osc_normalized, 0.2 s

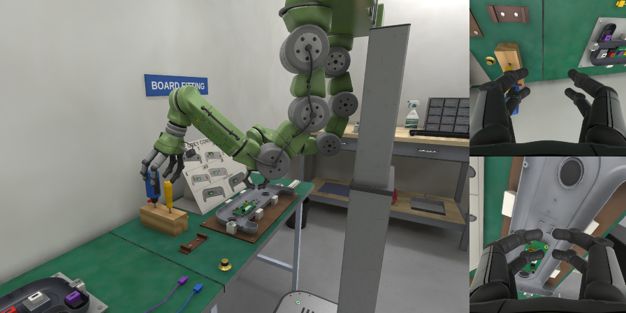R 352 -70 77, -3 6 -100, -91 -41 1, 12, tips 18 -14 131, 18 14 131, -18 14 131, -18 -13 130. L 446 409 260, 33 18 -93, -2 98 19, 62, tips 18 39 147, 18 -39 147, -18 -39 147, -18 39 147. Base. Camera -146 925 519, 51 -82 -25, -85 -52 -1

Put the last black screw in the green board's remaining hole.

[-0.061, -0.317, 0.038, -0.026, -0.011, -0.435, 0.81, 0.000, 0.000, 0.000, 0.000, 0.000, 0.000, 0.000, 0.000, 0.000, 0.000, 0.000, 0.000, -0.002, -0.002, 0.002, 0.000, 0.000, 0.000, 0.00, 0.000, 0.000, 0.000, 0.000, 0.000, 0.000, 0.000, 0.000, 0.000, 0.000, 0.000, 0.000, 0.000, 0.000, 0.000]
